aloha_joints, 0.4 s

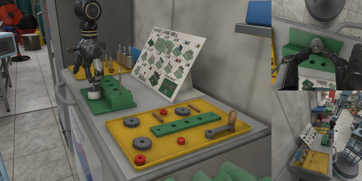R joints 64 31 9 137 -19 14 -91, 302 -358 960, -1 1 -100, 60 80 0, 26, tips 0 -26 177, 30 120 161, 0 24 179, -30 123 158. Torso joints 630. Base. Camera -492 -784 1286, 88 26 -39, 29 -96 0
[1.110, 0.541, 0.150, 2.388, -0.337, 0.238, -1.584, 0.17, 0.000, -0.026, 0.177, 0.030, 0.120, 0.161, 0.000, 0.024, 0.179, -0.030, 0.123, 0.158, 0.630, 0.000, 0.000, 0.000]

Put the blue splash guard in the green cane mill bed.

[1.110, 0.541, 0.150, 2.388, -0.337, 0.238, -1.584, 1.00, 0.000, -0.090, 0.178, 0.030, 0.095, 0.176, 0.000, 0.090, 0.178, -0.030, 0.091, 0.178, 0.630, 0.000, 0.000, 0.000]
